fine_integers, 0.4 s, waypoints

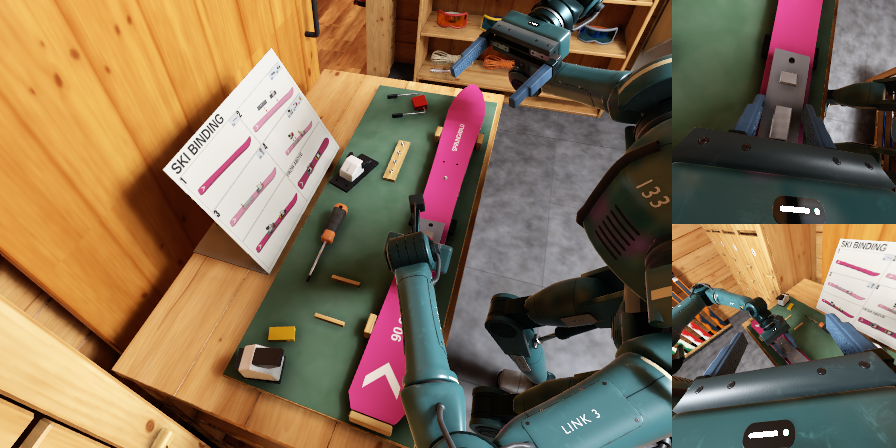R 355 -96 354, 50 78 -38, 83 -56 -4, 110. L 397 42 62, 0 -63 -78, -100 1 0, 53. Base. Camera 338 536 745, 28 -57 -77, -93 -36 -7
35489,-9595,35420,-19799,-10249,-13034,11000,39681,4165,6179,18181,-18340,6504,5305,0,0,0

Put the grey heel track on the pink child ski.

35487,-9598,35424,-19800,-10246,-13036,11000,39719,4163,5576,18193,-18328,6499,7205,-13,-18,-1
